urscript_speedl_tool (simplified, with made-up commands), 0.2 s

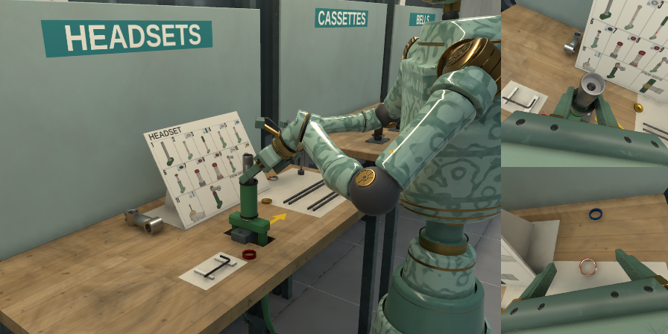R 82 491 1565, -61 74 28, 42 1 91, 110. L -11 373 1093, -67 68 31, 43 1 90, 38. Base. Camera 1349, 0 30 95, 100 1 0

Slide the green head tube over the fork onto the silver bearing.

right: speedl(in_tool([0.000, 0.000, 0.000, 0.00, 0.00, 0.00]), a=5)
right: rq_move(0)
left: speedl(in_tool([0.011, 0.001, -0.011, 0.00, -0.02, 0.00]), a=5)
left: rq_move(167)
set_base([0.000, 0.000, 0.00])
